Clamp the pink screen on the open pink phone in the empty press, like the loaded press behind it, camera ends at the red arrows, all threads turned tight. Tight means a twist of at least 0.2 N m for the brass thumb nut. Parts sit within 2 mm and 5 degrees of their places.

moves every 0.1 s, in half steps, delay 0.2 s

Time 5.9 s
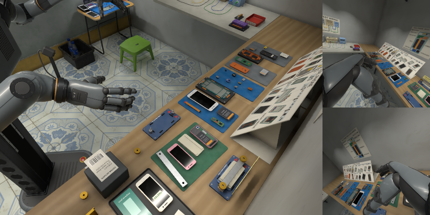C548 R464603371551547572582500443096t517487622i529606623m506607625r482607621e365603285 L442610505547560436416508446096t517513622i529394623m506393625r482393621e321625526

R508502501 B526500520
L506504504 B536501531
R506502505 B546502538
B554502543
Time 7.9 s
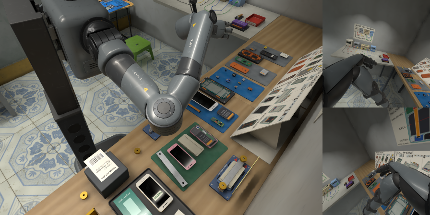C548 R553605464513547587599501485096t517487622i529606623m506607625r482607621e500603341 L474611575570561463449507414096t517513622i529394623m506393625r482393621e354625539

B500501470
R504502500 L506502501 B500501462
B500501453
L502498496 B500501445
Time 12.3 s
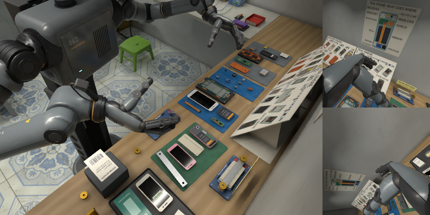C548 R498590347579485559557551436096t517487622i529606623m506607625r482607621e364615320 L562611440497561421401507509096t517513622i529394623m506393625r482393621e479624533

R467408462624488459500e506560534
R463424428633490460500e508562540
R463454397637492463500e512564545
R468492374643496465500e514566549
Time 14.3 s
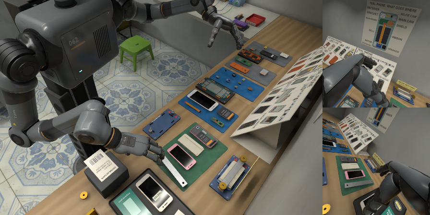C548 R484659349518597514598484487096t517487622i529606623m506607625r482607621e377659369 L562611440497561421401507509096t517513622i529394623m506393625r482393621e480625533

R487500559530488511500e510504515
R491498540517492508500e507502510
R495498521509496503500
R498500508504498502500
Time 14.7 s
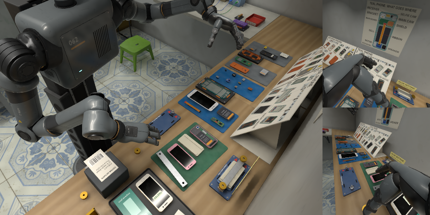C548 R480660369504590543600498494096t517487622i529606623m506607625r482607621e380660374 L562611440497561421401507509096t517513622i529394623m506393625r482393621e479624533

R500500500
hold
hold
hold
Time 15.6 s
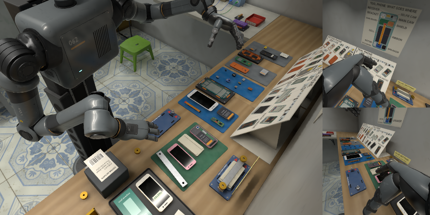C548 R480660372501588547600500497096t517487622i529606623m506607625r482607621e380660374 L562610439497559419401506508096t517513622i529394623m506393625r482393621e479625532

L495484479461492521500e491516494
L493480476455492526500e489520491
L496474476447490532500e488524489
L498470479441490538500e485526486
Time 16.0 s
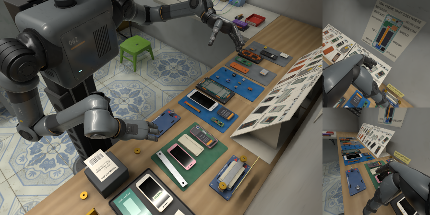C548 R480660372501588547600500497096t517487622i529606623m506607625r482607621e380660374 L561607435495540408400495504096t517513622i529394623m506393625r482393621e478628531

L502468484433490543500e483530482
L504466492425488549500e480532482
L510470500420488557500e478534479
L517474510415490563500e478536474
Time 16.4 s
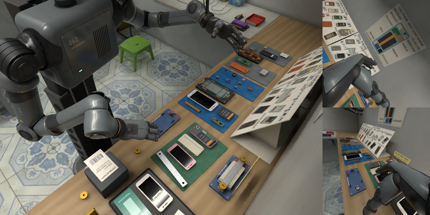C548 R480660372502588547600500497096t517487622i529606623m506607625r482607621e380660375 L561599430496496400405470505096t517513622i529394623m506393625r482393621e475633528

L522480519408490568500e476536473
L528494527403490571500e475536471
L533510534399492576500e473536468
L536532538395494581500
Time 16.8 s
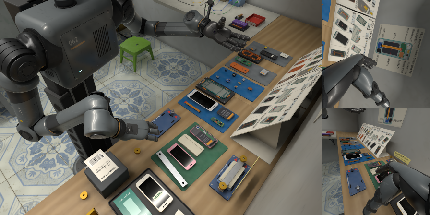C548 R480660372501588547600500497096t517487622i529606623m506607625r482607621e380660374 L565592433519440422426439528096t517513622i529394623m506393625r482393621e471640523

L534554540389494585500
L531578535383492587500e468536457
L521600524381490588500
L510618508381490588500e470530455
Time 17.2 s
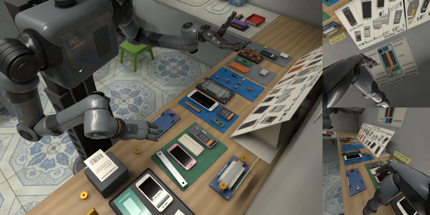C548 R480660372501588547600500497096t517487622i529606623m506607625r482607621e380660374 L574597443565427481461446574096t517513622i529394623m506393625r482393621e465648516

L499626488384490586500e479524459
L493618468393488578500e495520460
L493600451407486566500e511516463
L493586440414484559500e522512465
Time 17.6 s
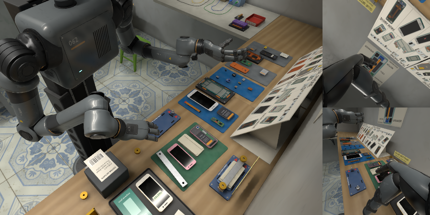C548 R480660372501588547600500497096t517487622i529606623m506607625r482607621e380660374 L578624447595489528472505596096t517513622i529394623m506393625r482393621e458655506

L488574433418482554500e528510466
L482568430421478551500e528510466
L476560429425474546500e527508465
L474552430430472543500e525506466
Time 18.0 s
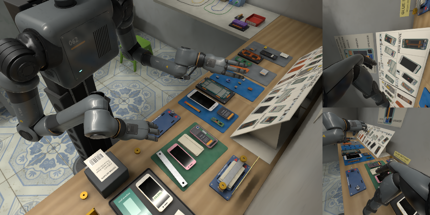C548 R480660372502588547600500497096t517487622i529606623m506607625r482607621e380660374 L576645435583550525450546574096t517513622i529394623m506393625r482393621e462658498

L472548430432470542500e525504466
L468542432437468538500e525504466
L465538434440464536500e525504466
L466532439446464534500e522502465
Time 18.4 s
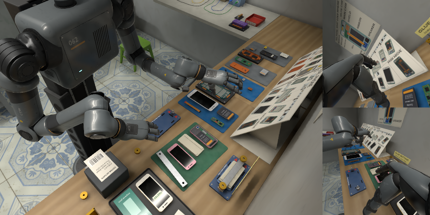C548 R480660372502588547600500497096t517487622i529606623m506607625r482607621e380660375 L569660417554584500419552527096t517513622i529394623m506393625r482393621e468659488

L467526445453464530500e521500467
L466522450456462525500e520500469
L467518455460462523500e519500470
L469514461463462520500e519498470
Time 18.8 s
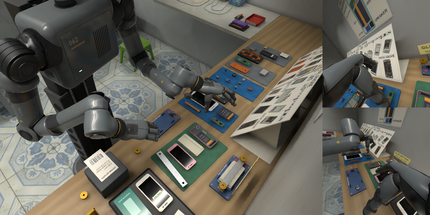C548 R480660372502588547600500497096t517487622i529606623m506607625r482607621e380660374 L562666405538590480407537490096t517513622i529394623m506393625r482393621e472660483

L471512464468464517500e518498473
L473510470473466514500e516498474
L474506476476468511500e513496477
L476506480478468510500e511496478
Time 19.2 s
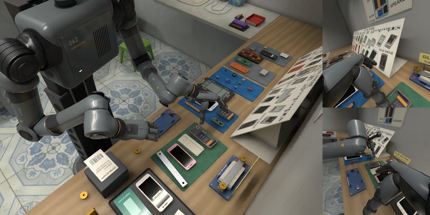C548 R480660372501588547600500497096t517487622i529606623m506607625r482607621e380660374 L554670395532588464412513454096t517513622i529394623m506393625r482393621e476659475

L479506483481472508500e513496479
L481504486486476505500e510498483
L482502488488478503500e509498484
L486500490489480502500e507498486
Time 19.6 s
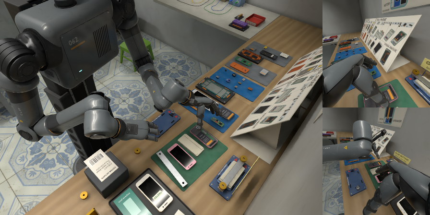C548 R480660372502588547600500497096t517487622i529606623m506607625r482607621e380660375 L550671391535584459423501436096t517513622i529394623m506393625r482393621e478659472

L488500493492486503500e505498489
L491500497494490502500e505498494
L494500499496492501500e504498495
hold
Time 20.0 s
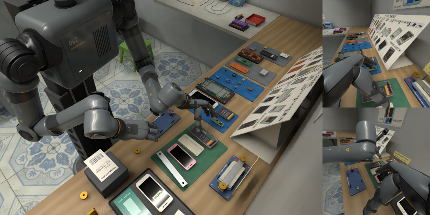C548 R480660372501588547600500497096t517487622i529606623m506607625r482607621e380660374 L547671388539582458433494426096t517513622i529394623m506393625r482393621e479658469

hold
hold
Lm500502500
Lm500519499r501511501
Lm500544486r504542495
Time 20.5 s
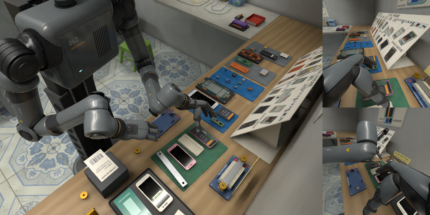C548 R480660372502588547600500497096t517487622i529606623m506607625r482607621e380660374 L546671388541581458436492423096t517513622i529394623m506393625r482393621e480658469

Li500501500m500554464r505562468
Lm500540458r503550450
Lm500517470r501522458
Lr500504480
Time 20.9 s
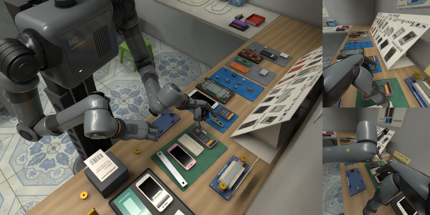C548 R480660372501588547600500497096t517487622i529606623m506607625r482607621e380660374 L546671388541581458436492423075t517513622i529395624m506447599r487450602e480658469

Lm500501494r500501493
Li500501501m500500496r500499495
R500508500t500506502i499494501m500494500r501494500 L499510498t500494502i499511502m500500497
R500522500t500511502i499489501m500488500r501488500 L499526498t500489502i498516502
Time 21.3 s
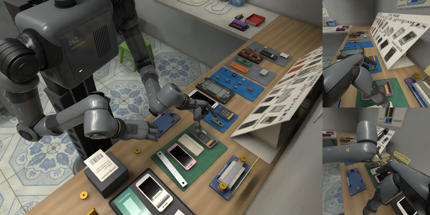C548 R480660372502588547600500497096t517487622i529606623m506607625r482607621e380660374 L546671388541581458436492424071t517513622i529395624m506456577r487461570e480658469

R498540501t500512501i499489501m500488500r501488500 L500534500t500488501i499513500
R498556501t500512500i499488500m500488500r501488500 L500532500t500488500i499509499
R500564500t500510500i499488500m500488500r501488500 L498524501500498500500t500490500i499510500
R499562498502500499500t500511500i499489500m500488500r501488500 Lt500488500i500505500
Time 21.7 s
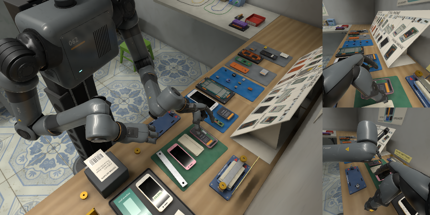C548 R480666372501588547600500497079t517499624i528594625m506595625r483594621e378660376 L546676388541581458436492423051t517501624i527411625m506456575r487459567e479659469

R499552498t500512500i499490500m500488500r501489500 L500502500t500489500i500505500
R500538500t500506500i500498500m500499500r500495500 Lt500497500i500504500
R498522501t501519498i499490499m500496499r500496500 Lt500498500
Rt500501500i500497500m500497500
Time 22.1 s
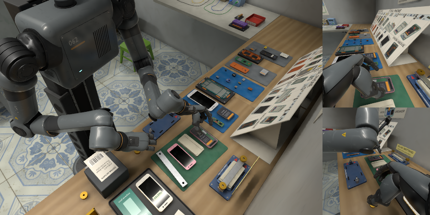C548 R480678372502588548600500497050t517513624i527580625m506580625r484580621e374659378 L546678388541581458437492423034t517488624i527419625m506456575r487459567e478659470

Rt500506499i500494499m500495499 Lt500498500
Rt499495500i500502500m500499500 Li500504500
Lt500501500i500501500
L500508500500502500500t500499500i500499500
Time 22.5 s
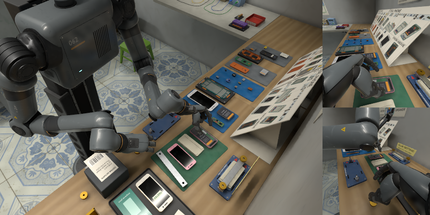C548 R479680372502588547600500497038t517520623i526574624m506577624r485577621e373659378 L546678388541581458437492423031t517487624i526422625m506456575r487459567e478659470

L501522502
L502538506498502501500
L503548508497504502500e497500521
L502546506e499500520
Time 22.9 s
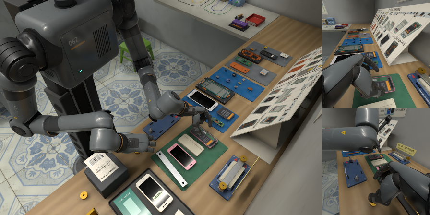C548 R479680372502588547600500497043t517517623i526577624m506577624r485577621e373659378 L546682388541581457436492424031t517486624i526422625m506456575r487459567e478659470

L499534503
L498524501
L500518500
R500500500 L500512500
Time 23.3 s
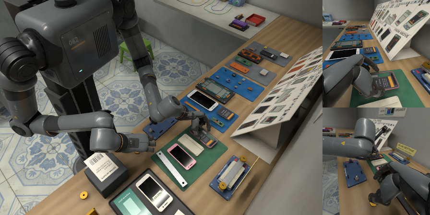C548 R480680372502588547600500497043t517517623i526577624m506577624r485577621e373658378 L546690389539581456435490425030t517486624i526422625m506456575r487459567e477659473

L500506500
hold
hold
L500504500
L500506500
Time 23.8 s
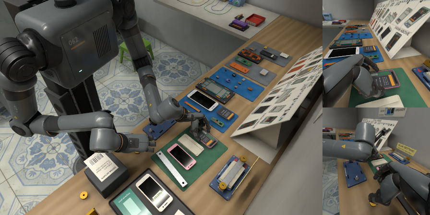C548 R479680372502588547600500497043t517517623i526577624m506577624r485577621e373658378 L546692389539581456435490425031t517486624i526422625m506456575r487459567e477659474

Lt499500500i500501500
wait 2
Lt500493499i500507499m500500499r500500499
L499502498m500500497r500500498
Lt500493499i500507499r500500497
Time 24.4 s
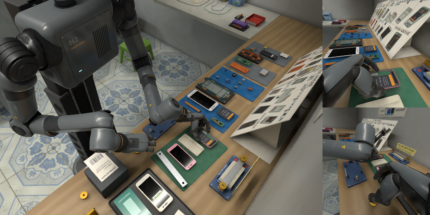C548 R479680372502588547600500497043t517517623i526577624m506577624r485577621e373658378 L546693389539581456435490425031t517486624i526421625m506456575r487459567e477659474

Lt500493499i500507499m500500497r500500497
Lt500493499i500507499m500500497r500500497
Lt499493499i499508499m500500497r500500497
Li499509499m500500497
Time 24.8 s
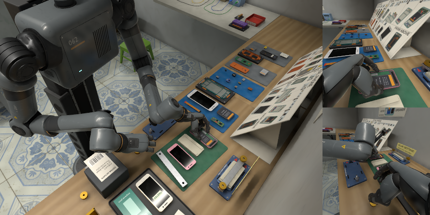C548 R479680372502588547600500497043t517517623i526577624m506577624r485577621e373658378 L546692389540580456435490425023t518480623i526425624m506456571r487459563e477659473

Lt499492499i499510499r500499498
Lt500490499i499511498m500500498
Lt500489498i499512497m500500498r500499498
hold
Lt500487498i499514497m500500498
L499502498
L499488498t501485497i499516496m500500498r500499498
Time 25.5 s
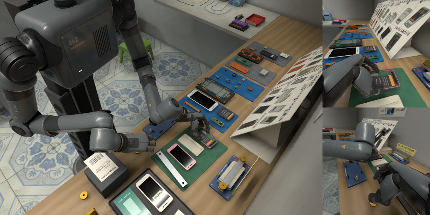C548 R479680372502588547600500497043t517517623i526577624m506577624r485577621e373658378 L546692389539580456435490425022t518479623i526426625m506456566r487458559e477659473

L497472499500502500500
L495456503500506500500t501488497i499514497
L487450509500514500500t501494499i499508499m500499499r500500499e505498525
L471460518499530498500t501491498i499510498e502496559
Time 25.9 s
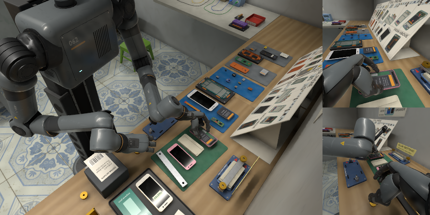C548 R480680372502588547600500497043t517517623i526577624m506577624r485577621e373659378 L546688389539581455434490425022t516479623i526426625m506456564r486457557e476659473

L456476528499548498500t502489498i499511498e494490594
L445486533500558500500t502487498i499513497e492478612
L440490533500562500500t502485497i499515496e495466617
L439492532500564500500t502484497i499516496e500454616
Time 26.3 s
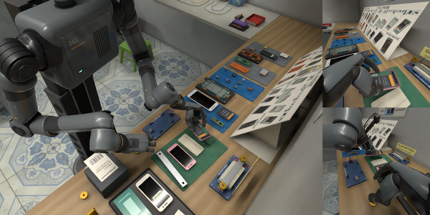C548 R480680372502588548600500497043t517517623i526577624m506577624r485577621e373659378 L538681393526580447417491445023t516480623i526427625m506455564r486457556e476658485

L439494532500564500500e506442612
L441492531500564500500e515428604
L441492531500564500500e523418594
L441494531500564500500e532410582
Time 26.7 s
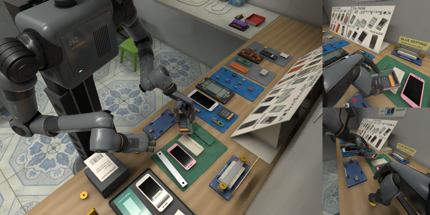C548 R480680372502588548600500497043t517517623i526577624m506577624r485577621e373659378 L524680400500581441401491489023t515480623i526427625m506455564r486457556e476649510

L443494529500564500500e542402568
L446496527500560500500e548400552
L449506525500556500500e547410533
L464526518498540501500e532446515
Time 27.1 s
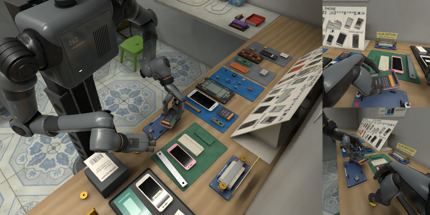C548 R480680372502588547600500497043t517517623i526577624m506577624r485577621e373659378 L510678406474581448407492535023t515480623i526427625m506455564r486457556e482631527

L482542510498522501500
L496544505500510500500
L498534501
L500520500
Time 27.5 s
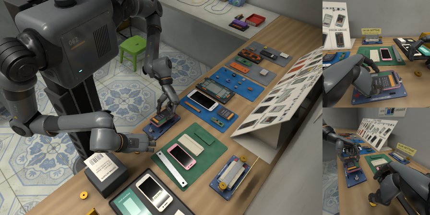C548 R480680372502588547600500497043t517517623i526577624m506577624r485577621e373658378 L503685410461581456418492557023t515480623i526427625m506455564r486457556e488619531

L500506500
hold
hold
L499504496508498497500
L499510491515498494500
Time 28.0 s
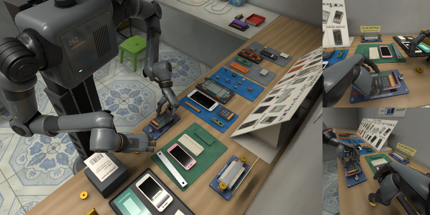C548 R480680372502588547600500497043t517517623i526577624m506577624r485577621e373658378 L503688410461581456419492558023t515480623i526427625m506455564r486457556e488622530

L498514489517498493500
L498514489514498495500
L497512495508500497500
L499510498
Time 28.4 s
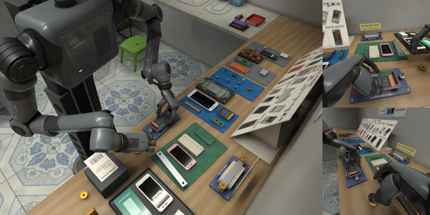C548 R480680372502588547600500497043t517517623i526577624m506577624r485577621e373658378 L503690409464586463418490556023t515480623i526427625m506455564r486457556e489625527

hold
hold
hold
hold
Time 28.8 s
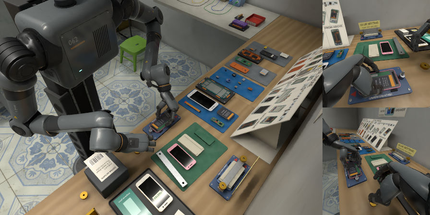C548 R479680372502588547600500497043t517517623i526577624m506577624r485577621e373658378 L502692408466587465417489555023t515480624i526427625m506455564r486457556e490627526

hold
Lt502489498i499510498m500501502r500501502
Lt502498500i500501500m500502507r500501505
Lt502505500i501495500m500500507r500503507
Lt502506500i501494500m500501508r500502507
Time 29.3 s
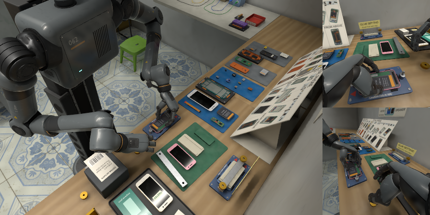C548 R479680372502588547600500497043t517517623i526577624m506577624r485577621e373658378 L502692408466587465417489555022t515481624i526427625m506456566r487458559e489627526

Lt501506500i501493501m500500506r500501505
Lt500503500i501494501r500500503
L500500500
Li500500499
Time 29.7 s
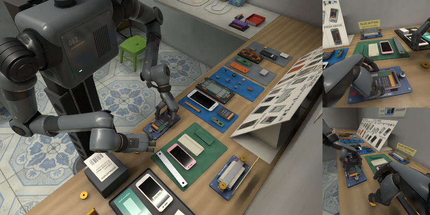C548 R480680372502588547600500497043t517517623i526577624m506577624r485577621e373658378 L502693408465587466417489555031t517486624i527420625m506456575r487460566e489627526

Li500502500
Lt500499500
Lt500499500i500501500
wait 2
L500498500
L500488500
L500476500
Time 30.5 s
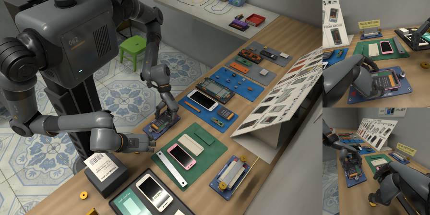C548 R480680372502588547600500497043t517517623i526577624m506577624r485577621e373658378 L502692408465587466417489555031t517486624i526421625m506456575r487460566e489627526

L500464500
L500458500
L500464500
L500474500
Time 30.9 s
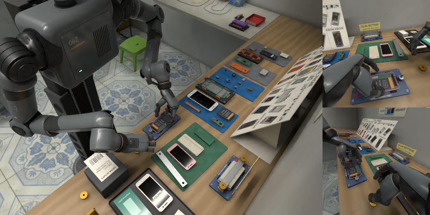C548 R480680372502588547600500497043t517517623i526577624m506577624r485577621e373658378 L502687408465587465417489555031t517486624i526421625m506456575r487460566e491625527

L500486500
hold
hold
hold
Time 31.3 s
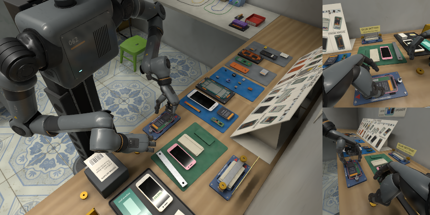C548 R480680372502588547600500497043t517517623i526577624m506577624r485577621e373658378 L502682408465587466417489555031t517486624i526421625m506456575r487460566e492622527

Lt499503500i500496501
Lt499511501i501487502
Lt500520500i502481500
Lt501522498i502480497
Lt501516497
Lt500508498i501493498
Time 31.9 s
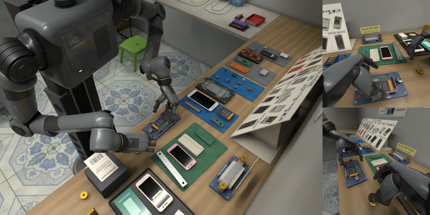C548 R480680372502588547600500497043t517517623i526577624m506577624r485577621e373658378 L502682408465587466417489555059t517505624i528402625m506456575r487460566e492622528

hold
Li500499500
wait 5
L505500489501508497500t500491502i499506502
L510500479500520493500t500486502i499513502
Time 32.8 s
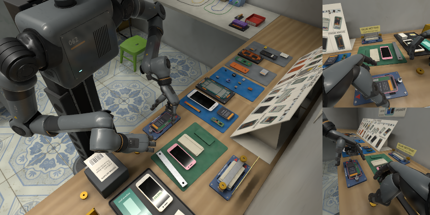C548 R480680372502588547600500497043t517517623i526577624m506577624r485577621e373658378 L502682408465587466417489555071t517513622i529395623m506456575r487460566e492622528

L516498467498534489500t500484498i499515499
L522500458498546487500t500488494i499511497
L526500449499554484500t500490489i499509490
L528500445498560482500t500495493i500505493
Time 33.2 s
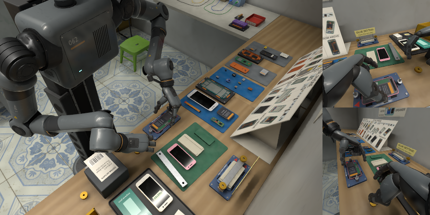C548 R479680372502588547600500497043t517517623i526577624m506577624r485577621e373658378 L504682404465589470426493566051t517499623i528408625m506456575r487460566e498621524

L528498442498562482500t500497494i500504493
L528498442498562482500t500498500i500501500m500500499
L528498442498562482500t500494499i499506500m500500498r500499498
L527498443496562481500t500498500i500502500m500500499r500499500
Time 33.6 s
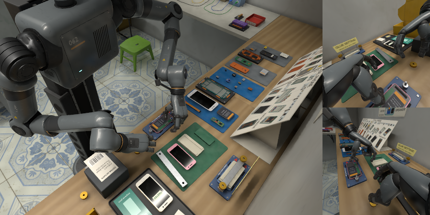C548 R480680372502588547600500497043t517517623i526577624m506577624r485577621e373658379 L510683392467593486465502594036t517489613i527418615m506456575r487460566e518612506

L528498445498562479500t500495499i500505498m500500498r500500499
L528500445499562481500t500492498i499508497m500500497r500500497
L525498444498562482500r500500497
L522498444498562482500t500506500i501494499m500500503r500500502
